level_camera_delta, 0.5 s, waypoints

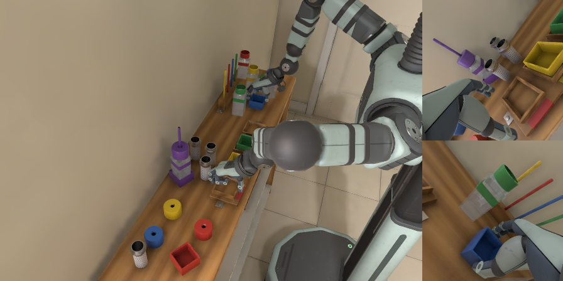R 209 845 1162, -1 100 -1, -93 -1 36, 53, tips 13 6 104, 20 72 105, 5 72 105, -8 34 52. L 65 799 670, 0 100 -2, 89 -1 -45, 74, tips 13 4 104, 20 -83 106, 6 -83 105, -8 -34 54. Base. Camera 875, 1 68 73, 100 -2 0

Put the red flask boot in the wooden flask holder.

R508475486500500500485t500513499i499492500m500492499r500500497 L432502370501529500500t500500500i500499500m500500500r500500501 B500500500
